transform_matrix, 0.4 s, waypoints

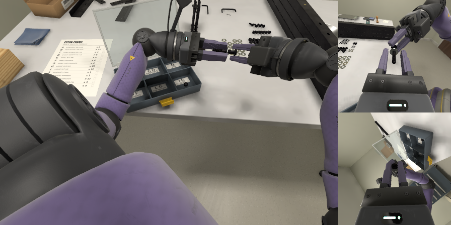R 427 192 166, 6 90 -43, -44 -36 -82, 14. L 406 221 163, 63 -77 0, -77 -63 0, 28. Camera 110 56 404, 34 41 -85, 76 -65 0
right matrix: 0.895 -0.442 0.062 0.427 -0.241 -0.361 0.901 0.192 -0.376 -0.821 -0.430 0.166; gripper: 0.014
left matrix: 0.002 -0.773 0.634 0.406 -0.002 -0.634 -0.773 0.221 1.000 0.001 -0.003 0.163; gripper: 0.028

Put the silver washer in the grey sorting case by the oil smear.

right matrix: 0.895 -0.442 0.062 0.427 -0.241 -0.361 0.901 0.193 -0.376 -0.821 -0.430 0.166; gripper: 0.000
left matrix: 0.001 -0.768 0.640 0.408 0.001 -0.640 -0.768 0.218 1.000 0.002 0.000 0.163
